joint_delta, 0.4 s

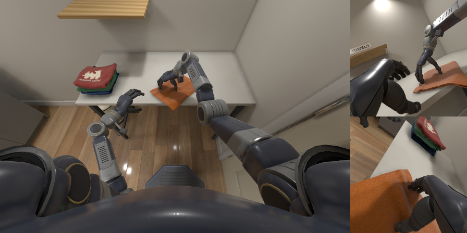R joints -15 64 6 25 30 -75 -71, 635 44 20, 1 1 -100, 19 98 1, 89, tips 16 -4 124, 21 97 126, 4 102 125, -12 102 121, -28 102 104. L joints 23 -7 4 106 81 -59 -67, 479 184 82, 59 -48 -64, -64 21 -74, 70, tips 15 -4 124, 21 -89 125, 4 -89 125, -13 -90 121, -28 -91 109. Torso joints 520. Base. Head 0 60. Camera 100 1 584, 50 0 -87, 0 -100 0

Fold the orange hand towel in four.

R499492500513500495503499t500500500i500500501m500500500r500500500l500500500 L500500500500500500500501t500501500i500500500m500500500r500500500l500500500 E500499
